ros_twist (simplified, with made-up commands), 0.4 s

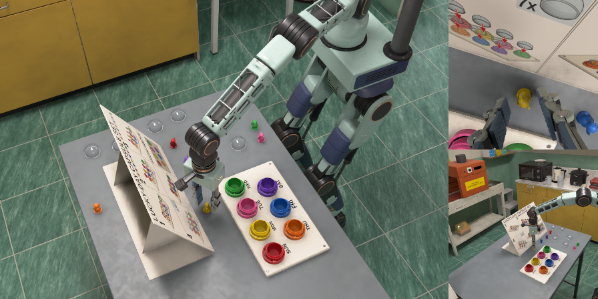R 637 276 845, -1 0 -100, 55 -84 0, 40. Base. Camera 955 1077 2160, -26 -57 -78, -90 43 0

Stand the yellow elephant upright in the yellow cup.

twist: {linear: {x: -0.001, y: -0.002, z: -0.002}, angular: {x: 0.00, y: 0.00, z: 0.00}}
gripper: {position: 0.009}
cmd_vel: {linear: {x: 0.000, y: 0.000}, angular: {z: 0.000}}
